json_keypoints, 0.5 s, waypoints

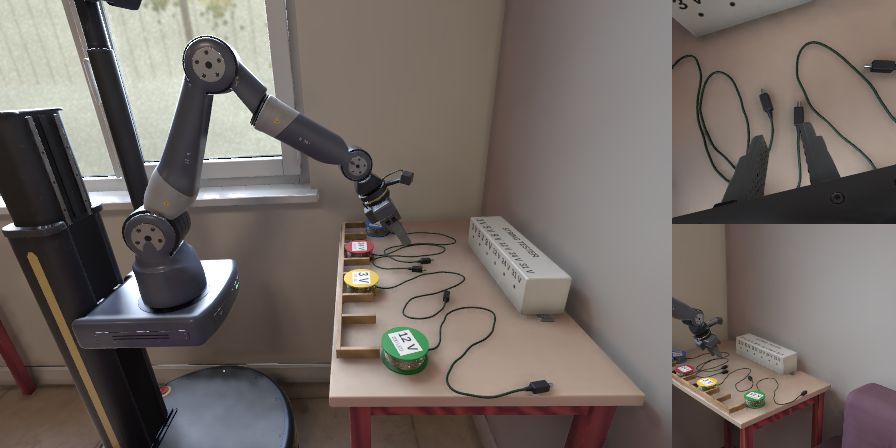R 617 81 94, 51 7 -86, 6 -100 -4, 32. Base. Camera 491 -678 444, -5 92 -38, 100 3 -5
{"arm": {"points": [555.6, 73.0, 196.9, 615.4, 107.2, 95.2, 618.6, 55.0, 93.0]}, "base": [0.0, 0.0, 0.000]}

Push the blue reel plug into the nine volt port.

{"arm": {"points": [575.4, 95.6, 180.1, 638.7, 131.7, 81.2, 647.0, 80.0, 81.5]}, "base": [0.1, 0.0, 0.001]}
